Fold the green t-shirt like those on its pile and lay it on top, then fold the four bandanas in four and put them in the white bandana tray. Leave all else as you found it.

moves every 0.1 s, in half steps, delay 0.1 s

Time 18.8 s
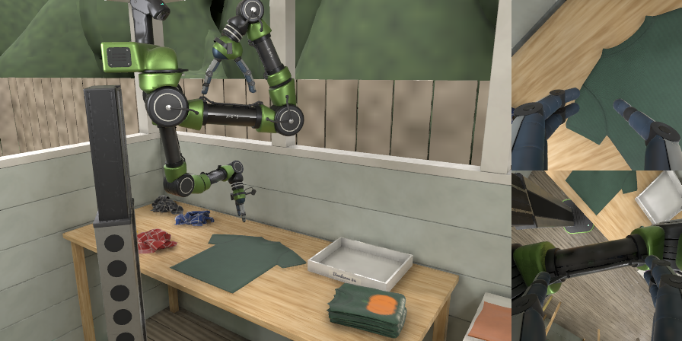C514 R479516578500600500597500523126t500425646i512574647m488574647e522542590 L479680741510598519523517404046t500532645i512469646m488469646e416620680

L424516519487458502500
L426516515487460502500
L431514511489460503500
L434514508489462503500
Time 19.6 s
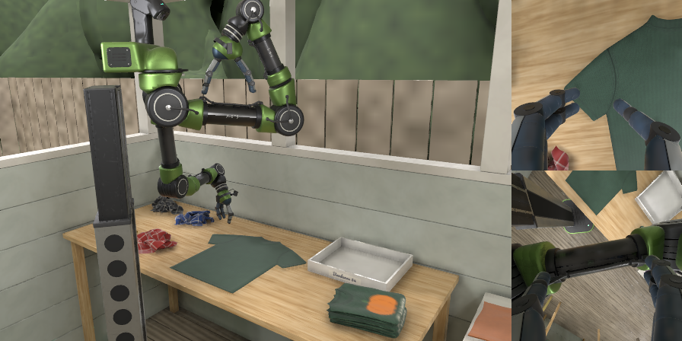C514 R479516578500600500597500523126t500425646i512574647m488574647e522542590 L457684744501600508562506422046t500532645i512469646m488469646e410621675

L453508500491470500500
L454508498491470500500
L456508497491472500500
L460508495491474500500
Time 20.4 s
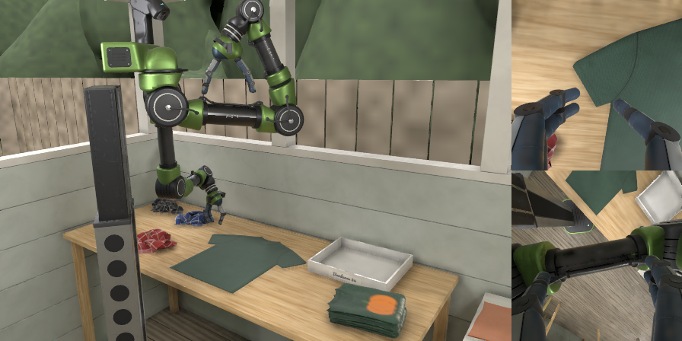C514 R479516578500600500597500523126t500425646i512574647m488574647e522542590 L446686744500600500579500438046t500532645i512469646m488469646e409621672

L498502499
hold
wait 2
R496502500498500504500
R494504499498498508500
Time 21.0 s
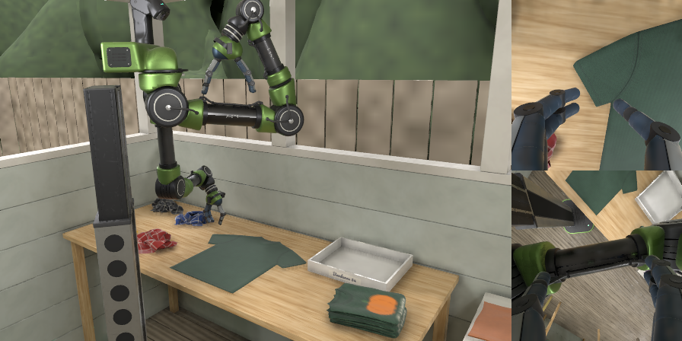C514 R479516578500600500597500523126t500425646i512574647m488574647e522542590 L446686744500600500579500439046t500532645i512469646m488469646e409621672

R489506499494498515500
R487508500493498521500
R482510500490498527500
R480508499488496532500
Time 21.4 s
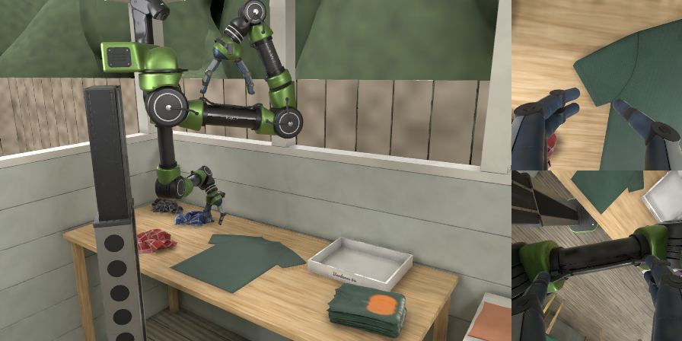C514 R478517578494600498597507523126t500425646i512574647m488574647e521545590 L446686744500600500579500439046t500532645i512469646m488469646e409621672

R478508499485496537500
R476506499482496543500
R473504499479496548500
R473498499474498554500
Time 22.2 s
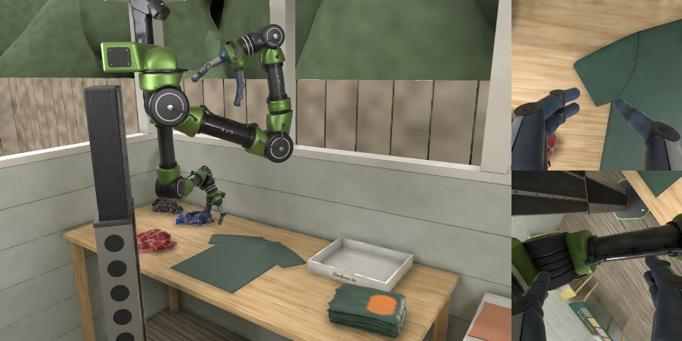C514 R469516577445579474578560517126t500425646i512574647m488574647e511570594 L446686744500600500579500439046t500532645i512469646m488469646e409621672

R482456513439506576500
R491444522430506581500
R503434533421504585500
R520428547416500589500
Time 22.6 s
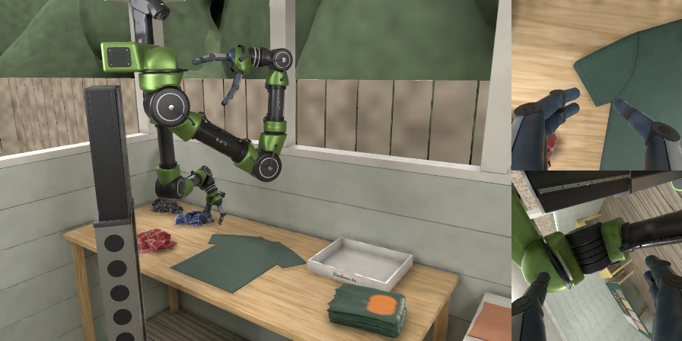C514 R466509578422546458553585495126t500425646i512574647m488574647e502583594 L446686744500600500579500439046t500532645i512469646m488469646e409621672

R543428559414496595500
R570434573413490601500
R598448584415486609500
R626472592419482614500
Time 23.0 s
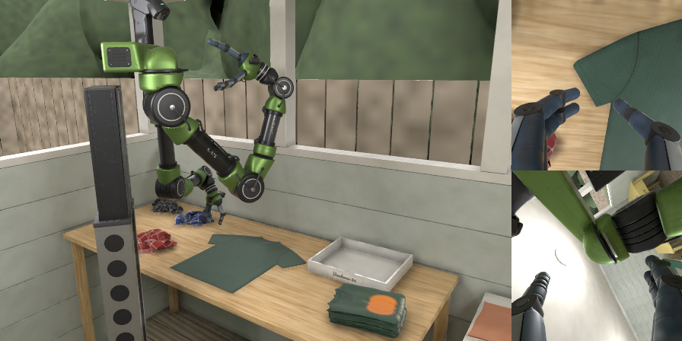C514 R471496586415483450510588454126t500425646i512574647m488574647e487599590 L446686744500600500579500439046t500532645i512469646m488469646e409621672

R649506595427480620500
R668544593436480625500
R679588586445480629500
R684632571454484634500
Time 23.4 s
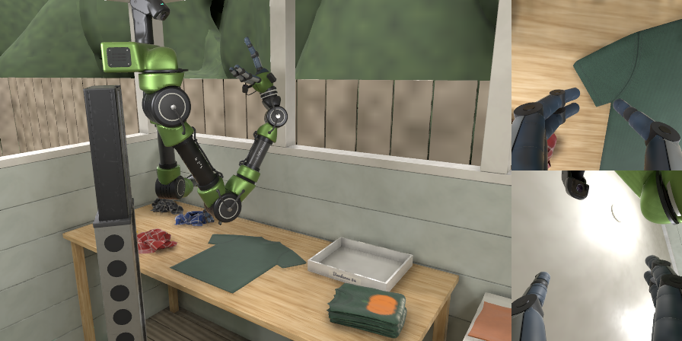C514 R493492601451421463471555422126t500425646i512574647m488574647e467613582 L446686744500600500579500439046t500532645i512469646m488469646e409621672

R683678547465490638500
R676712514479500638500
R662734480490512635500
R649740450501520627500
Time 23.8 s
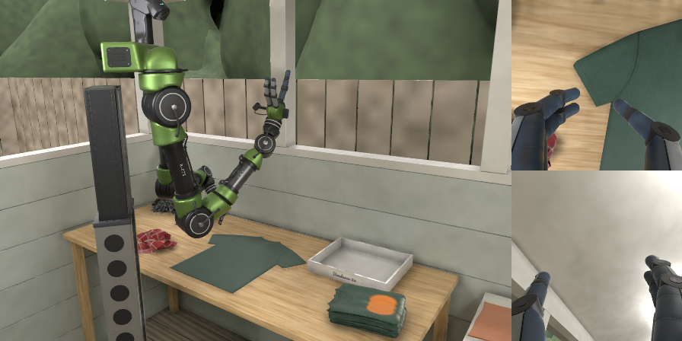C514 R523514611519403482454508412126t500425646i512574647m488574647e445620570 L446686744500600500579500439046t500532645i512469646m488469646e409621672

R635738429509528620500
R624730416513532613500
R612722417515534608500
R600712426515530605500
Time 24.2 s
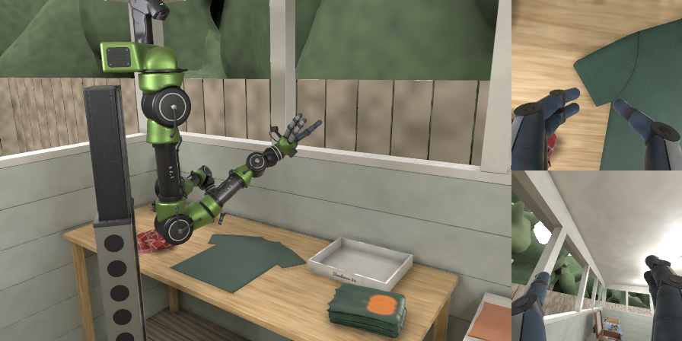C514 R547551603571434476449476418126t500425646i512574647m488574647e432621562 L446686744500600500579500439046t500532645i512469646m488469646e409621672

R585704443514524602500
R569692460513516600500
R551680477513508595500
R534668491510500592500
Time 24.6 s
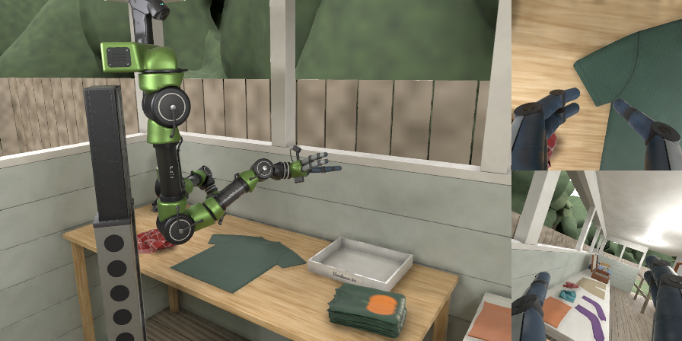C514 R563588592591487460459453422126t500425646i512574647m488574647e436621564 L446686744500600500579500439046t500532645i512469646m488469646e409621672

R518654505508494588500
R502636513506488582500
R490618519504482577500
R481600524504478570500
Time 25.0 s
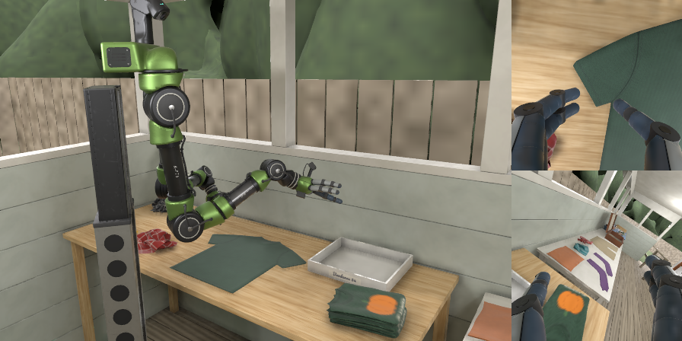C514 R566613592588530463486443419126t500425646i512574647m488574647e443620567 L446686744500600500579500439046t500532645i512469646m488469646e409621672

R475582525502474564500
R471568525501472557500
R471554525502472551500
R470544523501472546500
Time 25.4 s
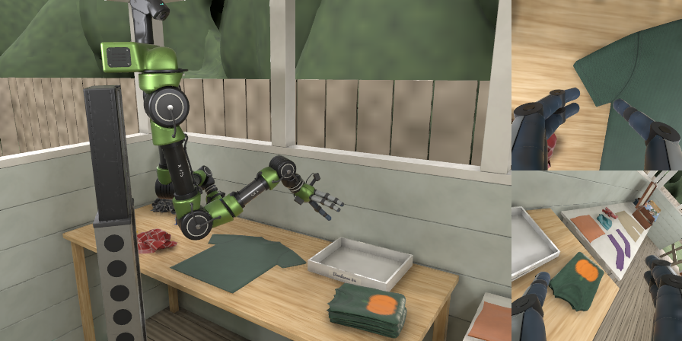C514 R563625596578556473513443419126t500425646i512574647m488574647e448619569 L446686744500600500579500439046t500532645i512469646m488469646e409621672

R471532521502472539500
R473524517500474534500
R475518514501476528500
R478514511501480523500
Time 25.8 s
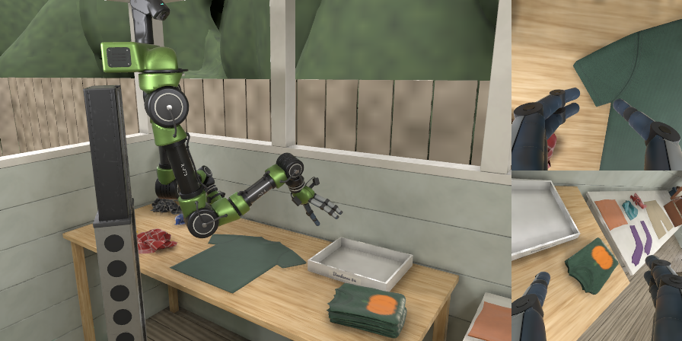C514 R558632600566574485539449423126t500425646i512574647m488574647e454618570 L446686744500600500579500439046t500532645i512469646m488469646e409621672

R482510509501482519500
R485506508501486514500
R489506503500490509500
hold
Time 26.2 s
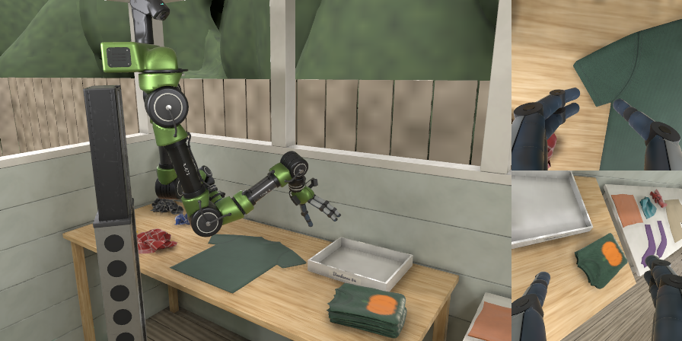C514 R555634601560579491550454427126t500425646i512574647m488574647e456618570 L446686744500600500579500439046t500532645i512469646m488469646e409621672

R497502501
hold
hold
R491510522503498504500t500506500i500494500m500494500 Lt500496500i500504500m500504500
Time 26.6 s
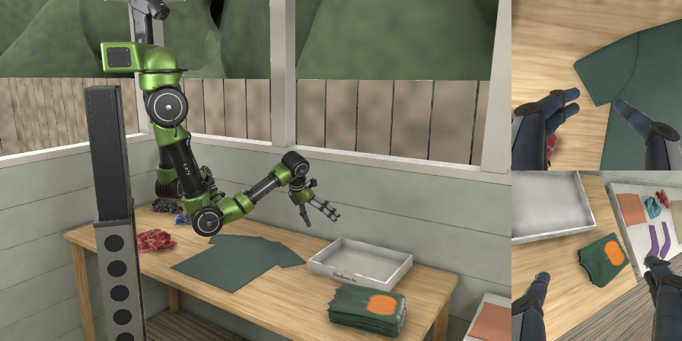C514 R555634602559581492553455428126t500425646i512574647m488574647e457618570 L446686744500600500579500439046t500532645i512469646m488469646e409621672

R484518543504498505500t500512500i500488500m500488500 L499504502
R476526562506496506500t500511500i500489500m500489500 L499506502t500496500i500504500m500504500
R471528571506496506500t500511499i500489499m500489499 L499508502t500496500i500504500m500504500
R468530573506496506500t500511500i500489500m500489500 L499508502t500499500i500501500m500501500
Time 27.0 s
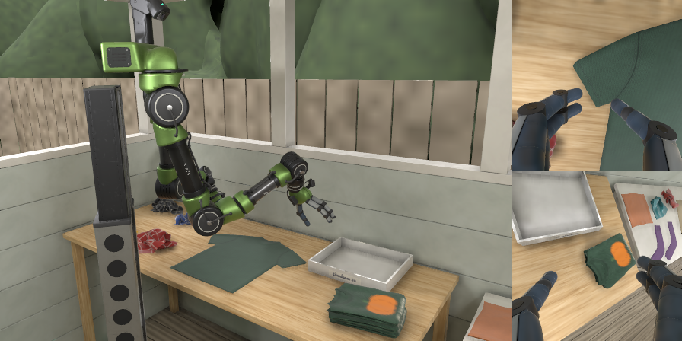C514 R552637610557582495555458428105t500438646i512561647m488561647e456618572 L446687744500600500579500439037t500527645i512473646m488473646e409621672

R464532576506496506500t500511500i500489500m500489500 L499508502t500491498i500506499m500506499
R461534579506494506500t500512500i500488500m500488500 L499508502t500498500i500501500m500501500
R458534580505494507500t500511500i500489500m500489500 L499508502t500491498i500507499m500507499
R452536581507494508500t500511500i500489500m500489500 L499508502t500503501i500500501m500500501
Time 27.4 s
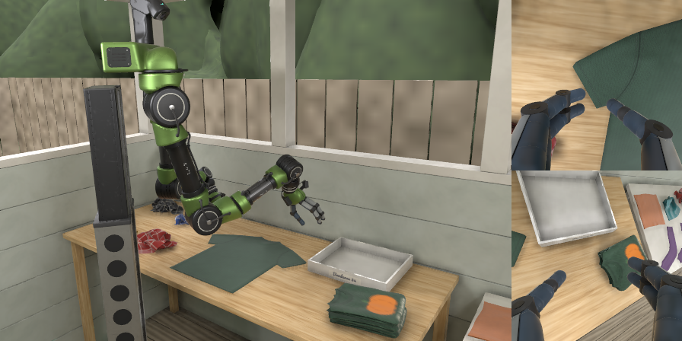C514 R546642622554584499558462428077t500452646i512547647m488547647e454618573 L446688744500600500579500439028t500522644i512477646m488477646e409621672

R447536583507494508500t500512500i500488500m500488500 L500508500
R441540586507494508500t500512500i500488500m500488500 L502508501
R435540588506494510500t500512500i500488500m500488500 L502510501
R428544589508494511500t500512500i500488500m500488500 L501510503
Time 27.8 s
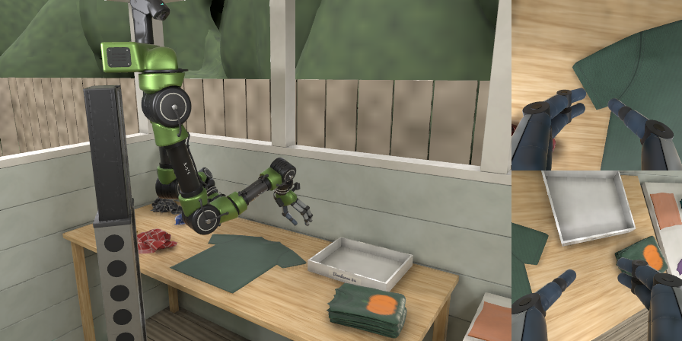C514 R538648635550586503562466429050t500466646i512533647m488533647e452618575 L446689744500600500579500439031t500525645i512477647m488477647e409621673

R424546589507494513500t500504499i500497499m500497499 L499510502
R416548587507494513500t500512497i500491498m500491498 L499510502
R409548586507494513500t500502500i500498500m500498500 L499510502
R401550584506494514500t500510498i500492499m500492499 L499512502
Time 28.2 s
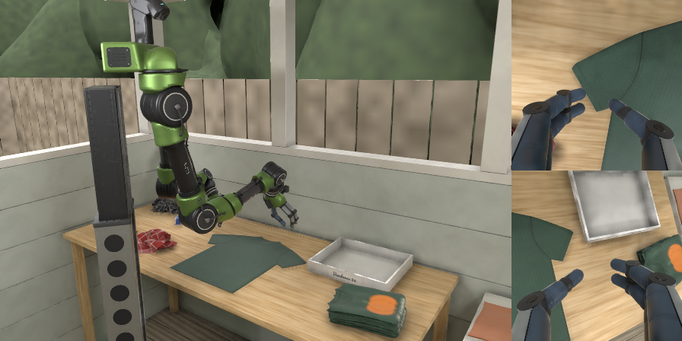C514 R527654647545589506565472430033t500476644i512525646m488525646e450618577 L446690745500600500579500439031t500525645i512477647m488477647e409621673

R393550582504494514500t500498501i500499501m500499501 L499512502
R388552579503494515500t500505499i500496499m500496499 L499512502
R383554576503494515500t500496502i500502501m500502501 L501512503
R378554571503494515500t500497501 L502512501
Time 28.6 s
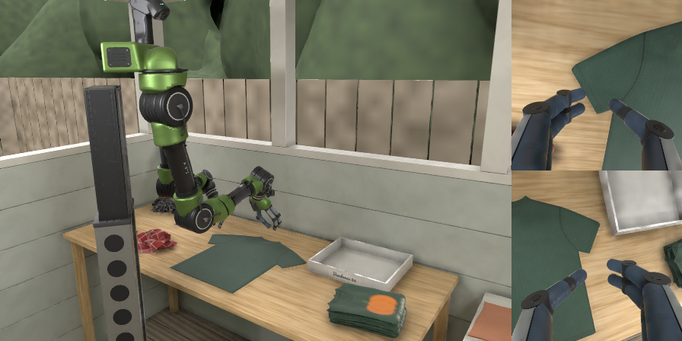C514 R511662660538592509569478431026t500479644i512522646m488522646e446619578 L446692745500600500579500439031t500525645i512477647m488477647e409621674

R375554565503494515500 L502512501
R370554558502494517500 L500512500
R367554550502494517500 L499512502
R367554542500496518500 L499512502
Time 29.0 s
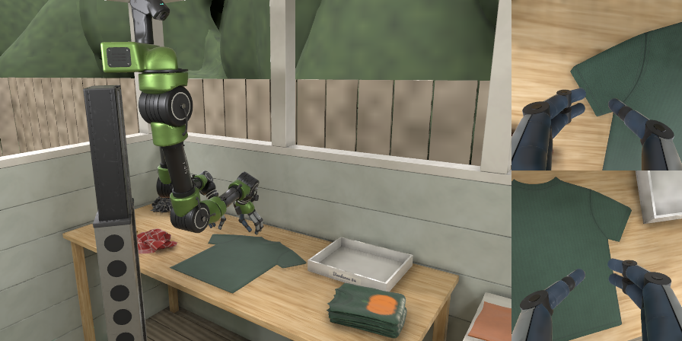C514 R489671671529595511573485433031t500475645i512524647m488524647e442619579 L447694745500600500579500439031t500525645i512477647m488477647e409621675

R366552535500496518500 L499512502
R367552529498496517500 L501510503
R371550522499496515500 L501510503
R373548514497496514500 L502510501
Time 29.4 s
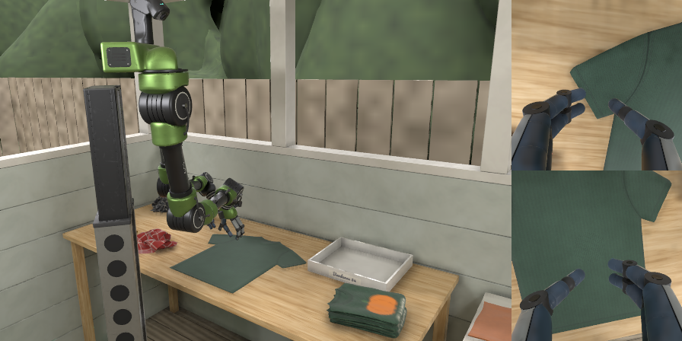C514 R468679676521597510575491435032t500475645i512524647m488524647e439619579 L447695746500600500579500439031t500525645i512477647m488477647e410621676

R375546509497496514500 L500512500
R378544503497496514500 L500510500
R384544497497496514500 L499510502
R388542493495496513500 L501508503
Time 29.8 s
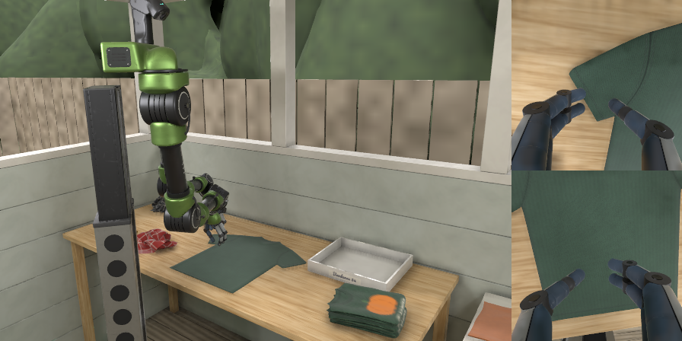C514 R451685677515599509577494436032t500475645i512524647m488524647e437620578 L447697746500600500579500439031t500525645i512477647m488477647e410621676

R395540489495496513500 L502510501
R399538485494498511500 L500510500
R405536483494498511500 L500510500
R409536479494498511500 L500508500
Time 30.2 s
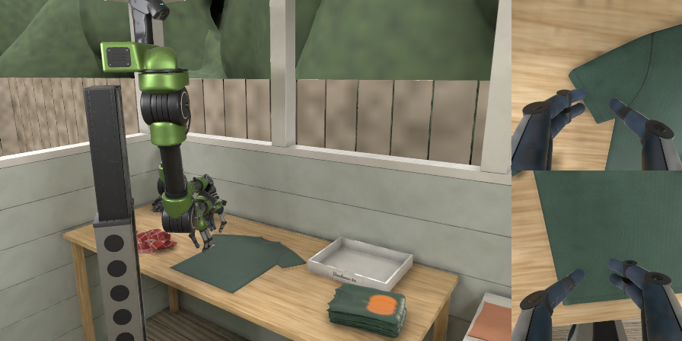C514 R435691676508599506578497438032t500475645i512524647m488524647e435620577 L447698746500600500579500439031t500525645i512477647m488477647e410621677

R414534479494498511500 L500506500
R417532477495498509500 L500506500
R420530476495498509500 L500508500
R424530473495498509500 L500508500
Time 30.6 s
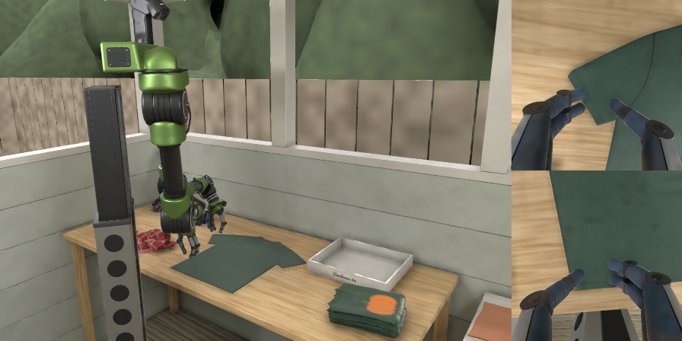C514 R421696672504600503579499438032t500475645i512524647m488524647e433620576 L447699747500600500579500439031t500525645i512477647m488477647e410621677

R429528471494498508500 L500508500
R449520477
R471512487
hold
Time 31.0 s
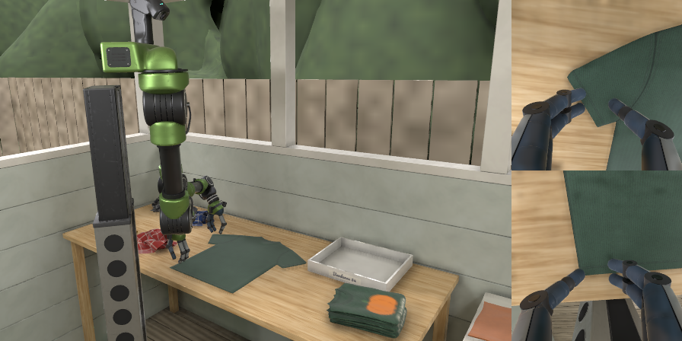C514 R411700668500600500579500439032t500475645i512524647m488524647e432620576 L447700747500600500579500439031t500525645i512477647m488477647e410621678

hold
hold
R500512500 L500512500
R501522498 L500522500
R501532498 L500532500
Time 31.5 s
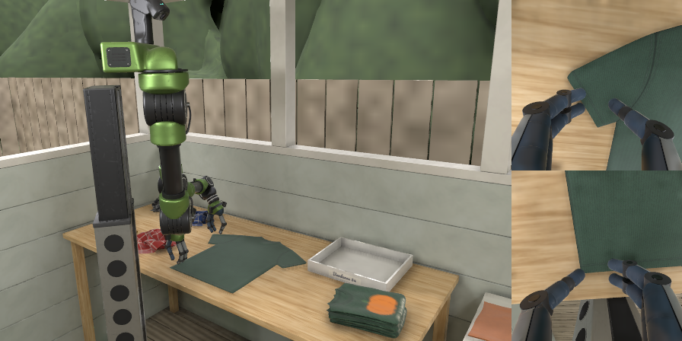C514 R410700668500600500579500439032t500475645i512524647m488524647e432620575 L447700747500600500579500439031t500525645i512477647m488477647e410621678

R501534498 L500532500
R500526500 L500524500
hold
hold
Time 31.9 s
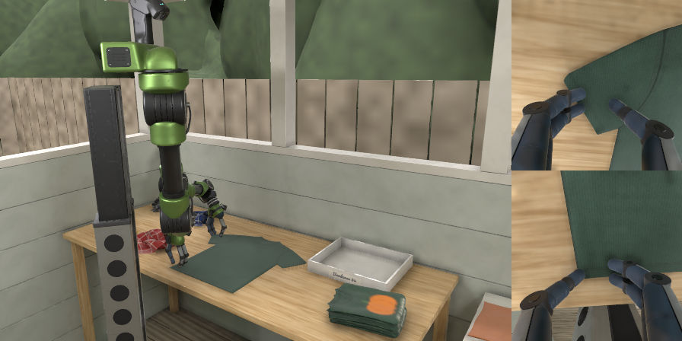C514 R410705668500600500579500439032t500475645i512524647m488524647e432620577 L447705747500600500579500439031t500525645i512477647m488477647e411620679

hold
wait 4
R498504499
hold
hold
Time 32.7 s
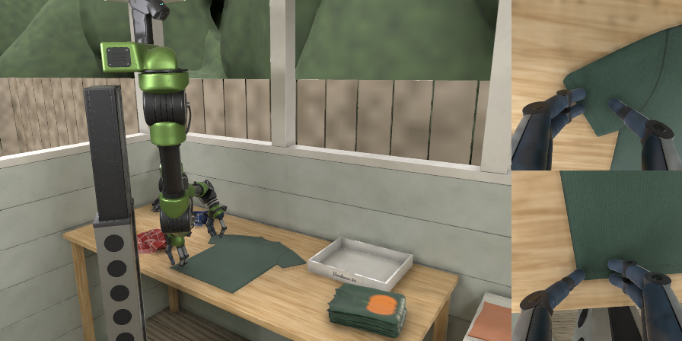C514 R410706668500600500579500439032t500475645i512524647m488524647e432620577 L447705747500600500579500439031t500525645i512477647m488477647e411620680

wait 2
L501504498
R501504498 L501506498
R501508498 L501508498
hold
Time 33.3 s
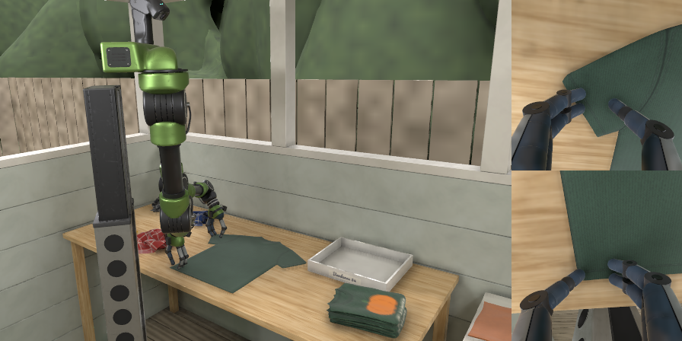C514 R410706668500600500579500439032t500475645i512524647m488524647e432620577 L447706747500600500579500439031t500525645i512477647m488477647e411620680

R500508500 L498506499
R500508500 L498508499
R500510500 L498508499
R498510499 L500508500
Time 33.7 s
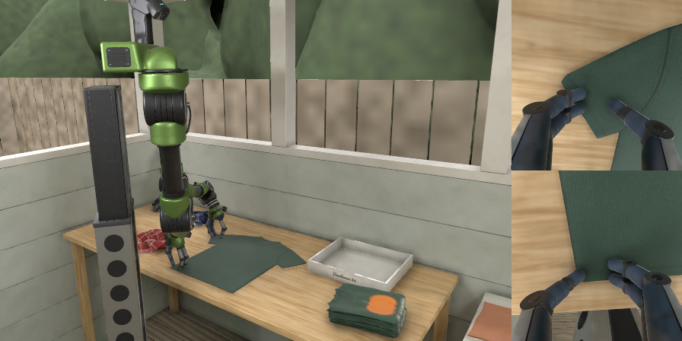C514 R410707668500600500579500439032t500475645i512524647m488524647e432620578 L447706747500600500579500439031t500525645i512477647m488477647e411620680

R498510499 L500508500
R499510497 L500508500
hold
hold
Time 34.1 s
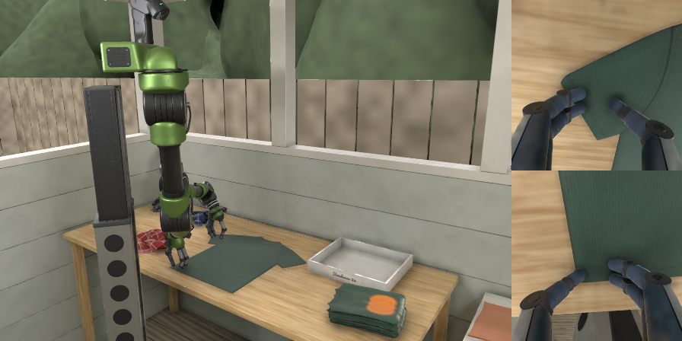C514 R410708668500600500579500439032t500475645i512524647m488524646e432620578 L447707747500600500579500439031t500525645i512477647m488477647e411620680

Li500499500m500499500
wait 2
Rt500505500i500495500m500495500 Lt500496500i500504500m500504500
R499508497
R499506497t500505500 L500506500t500496500i500504500
Rt500505500i500496500m500496500 Lt500496500i500504500m500504500
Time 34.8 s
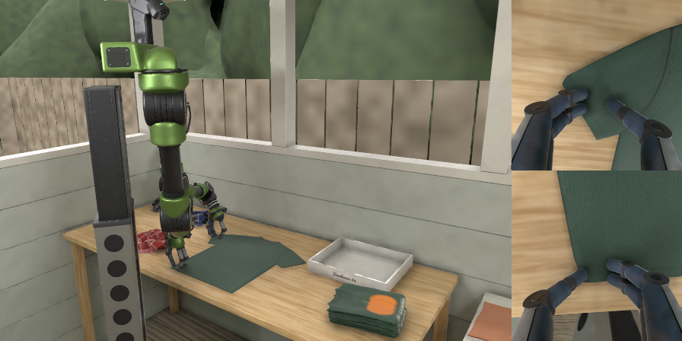C514 R410708668500600500579500439024t500479645i512520646m488520646e432620578 L447707747500600500579500439025t500522645i512480646m488480646e411620680

Rt500505500i500496500m500496500 Lt500496500i500504500m500504500
Rt500505500i500496500 Lt500496500i500504500
Rt500505500i500496500m500496500 Lt500496500i500504500m500504500
Rt500505500i500496500 Lt500496500i500504500
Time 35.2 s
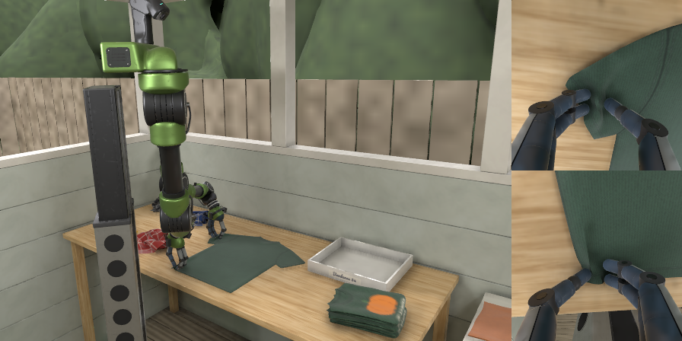C514 R410708668500600500579500439015t500484645i512517646m488517646e432620578 L447707747500600500579500439018t500518645i512484646m488483646e411620681

Rt500505500i500496500m500496500 Lt500496501i500504501m500503501
Rt500505500i500496500 Lt500496501i500504501m500503501
Rt500505500i500496500m500497500 Lt500495500i500504500m500504500
Rt500505500i500496500m500497500 Lt500494500i500505500m500505500
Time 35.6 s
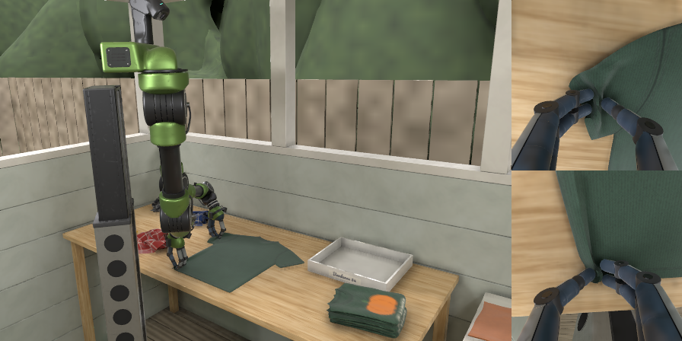C514 R410708668500600500579500439006t500490645i512513646m488514646e432620578 L447707747500600500579500439010t500514646i512488647m488487647e411620681

Rt500505500i500496500m500497500 Lt500494500i500505500m500505500
Rt500505500i500496500m500496501 Lt500495500i500505500m500504500
Rt500505500i500495500 Lt500494500i500505500m500505500
R501508498t500501500i500495500m500495500 Lt500494500i500505500m500505500
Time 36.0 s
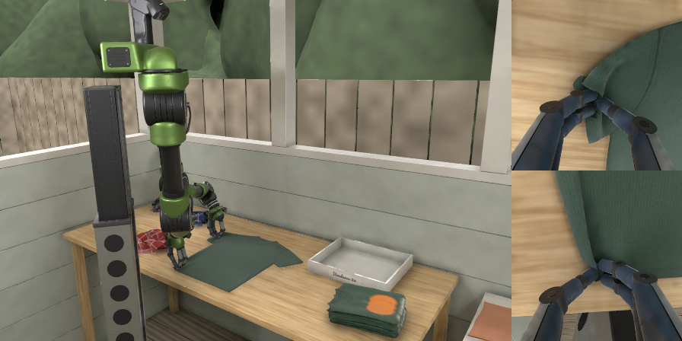C514 R410707668500600500579500439000t500494646i512511647m488511647e432620578 L447707747500600500579500439000t500509646i512493647m488492646e411620681

R501508498i500494499m500494499 Lt500499500i500505500m500505500
R501508498i500493499m500494499 L498506499i500506499m500506499
Ri500498499m500494499 Li500503499m500507499
R499506497m500494499 Lt500487495i500508496m500508496
R499506497m500494499 Lt500479489i500514492m500513492
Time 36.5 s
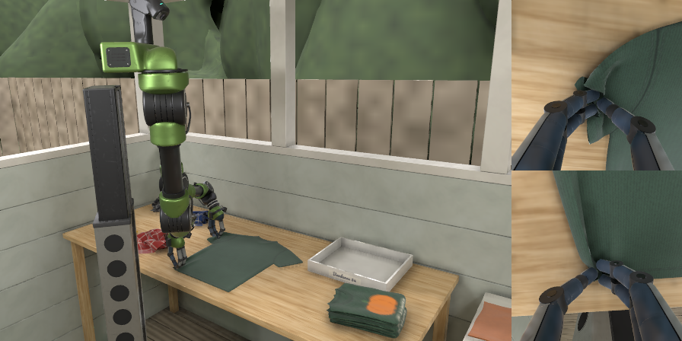C514 R410707668500600500579500439000t500493647i512508647m488508647e432620578 L447707747500600500579500439000t500509647i512495648m488495648e411620680

Rt500504498i500497499m500498499 Lt500473485i500519490m500518490
Rt500512494i500491496m500492496 Lm500518490
Rt500520489i500484493m500485493 Li500519490
Rt500525485i500481490m500481490
Rt500524486i500481491m500482491 Lt500476486
Ri500482491
R499506497
hold
hold
R499508497 L501506498
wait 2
R501506498
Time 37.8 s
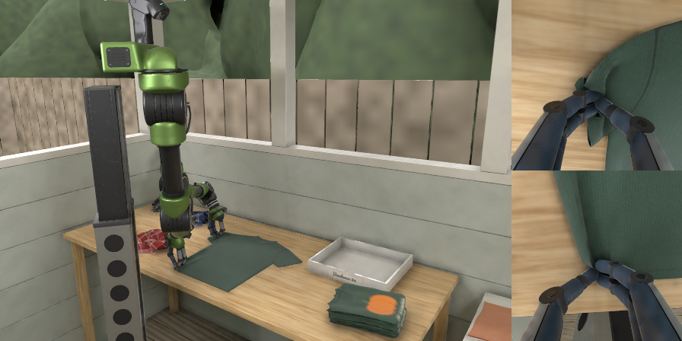C514 R410708668500600500579500439000t500494646i512507646m488506646e432620578 L447707747500600500579500439000t500507646i512495647m488495646e411620680

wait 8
R500502496501500503500 L499494497501500503500
R502498496503500504500 L500482496503500504500
R503492495504500505500 L503468495503500506500
R503488495504500505500 L508458493503500506500
R506484494505500507500 L515450490505500507500
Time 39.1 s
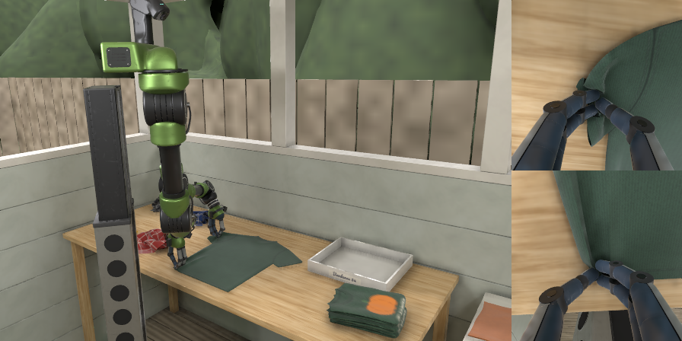C514 R410707668498600501579502439000t500494646i512507646m488506646e432620576 L447704746498600501579502439000t500506646i512495647m488495647e410621678

R507480495507500508500 L520444483507500508500
R510478490508500511500 L528440477507500508500
R513478489509500509500 L539438469508500511500
R516478486508500511500 L547440462508500511500
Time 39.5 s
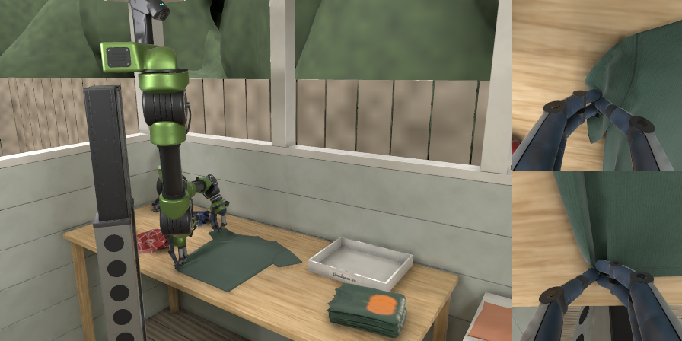C514 R411704667494600504579507439000t500494646i512507646m488506646e433620574 L450697745494600504579507439000t500506646i512495647m488495647e410621674

R520482483508500511500 L553446456508500511500
R520484483508500511500 L557454453509500509500
R520486483509500509500 L557462453507500508500
R518490483507500508500 L555472457507500508500
